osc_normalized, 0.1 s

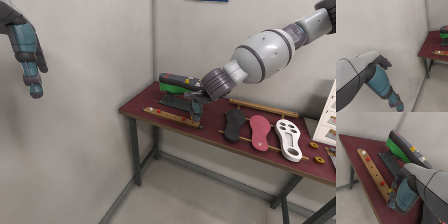R 538 -231 46, 0 0 -100, 91 -41 0, 2, tips 25 42 133, 27 72 135, 9 56 79. L 537 270 336, 0 0 -100, -100 0 0, 119, tips 21 13 152, 30 -130 154, 6 -130 154. Base. Camera 86 195 497, 69 -43 -58, -50 -86 4

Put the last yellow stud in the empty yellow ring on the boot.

[0.005, -0.003, 0.100, -0.003, 0.005, 0.274, 1.00, 0.000, 0.000, 0.000, 0.000, 0.000, 0.000, 0.000, 0.000, 0.000, 0.000, 0.000, 0.000, 0.000, 0.000, 0.000, -1.00, 0.000, 0.000, 0.000, 0.000, 0.000, 0.000, 0.000, 0.000, 0.000, 0.000, 0.000, 0.000]
